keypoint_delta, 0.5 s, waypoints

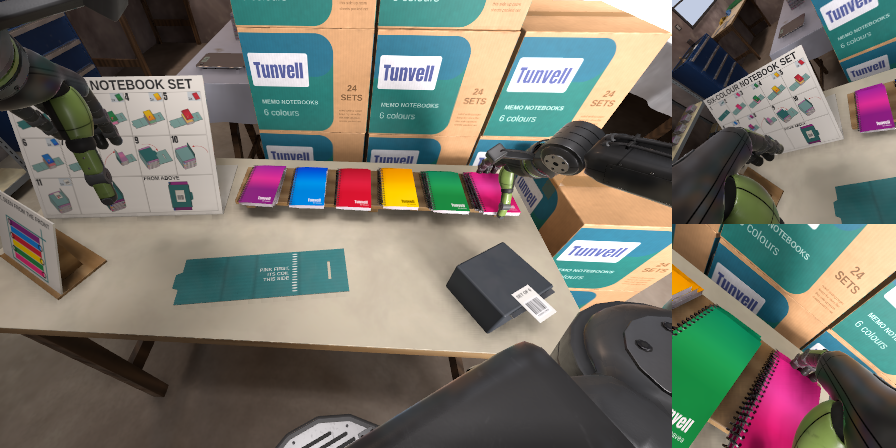R 354 460 500, -1 100 2, 3 -2 100, 96, tips 16 -23 117, 21 118 117, 4 118 119, -12 118 116, -28 108 100. L -267 210 280, 0 100 0, 44 0 -90, 96, tips 15 12 123, 21 -106 124, 4 -106 125, -13 -107 122, -28 -104 102. Base. Camera 1321, 0 75 66, 100 0 0

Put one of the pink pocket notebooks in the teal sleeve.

R463444486532501504466499496t497506502i500490504m500494502r500495502l500500500 L500500500 B500500500
